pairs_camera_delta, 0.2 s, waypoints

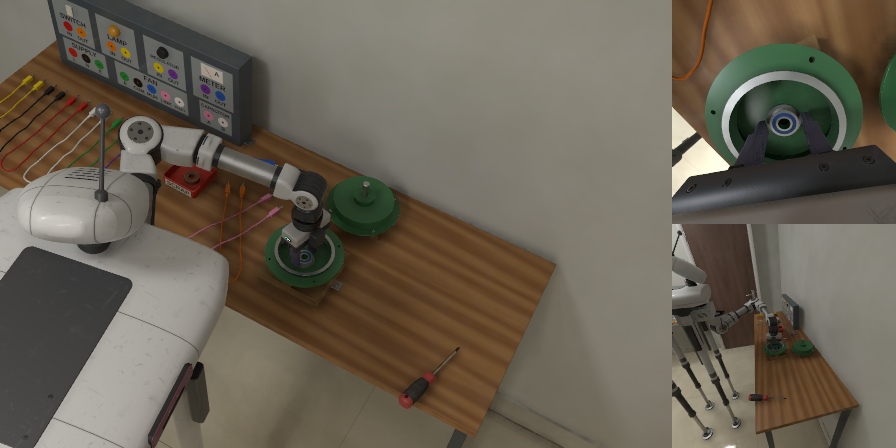R -74 69 1872, -8 62 78, 68 -54 50, 46. Base. Camera 1569, 8 -62 -78

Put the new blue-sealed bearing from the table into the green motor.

position x=+1 y=-4 z=-6 | base forward=+0 left=+0 turn_left=+0.0
